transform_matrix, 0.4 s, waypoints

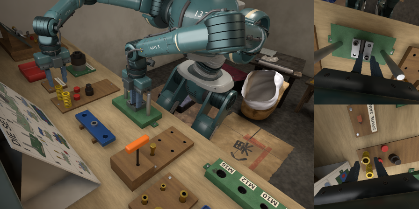R 551 -234 90, 0 0 -100, -100 -1 0, 42. L 374 24 61, 0 0 -100, 1 100 0, 22. Base. Camera 796 547 573, -57 -55 -61, -74 67 7
right matrix: 0.009 -1.000 0.003 0.551 -1.000 -0.009 0.003 -0.234 -0.003 -0.003 -1.000 0.090; gripper: 0.042
left matrix: -1.000 0.005 0.003 0.374 0.005 1.000 0.004 0.024 -0.003 0.004 -1.000 0.061; gripper: 0.022
base: 0.000 0.000 0.000

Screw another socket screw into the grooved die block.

right matrix: 0.009 -1.000 0.002 0.551 -1.000 -0.009 0.003 -0.234 -0.003 -0.002 -1.000 0.089
left matrix: -0.567 -0.824 -0.002 0.374 -0.824 0.567 0.005 0.024 -0.003 0.004 -1.000 0.061
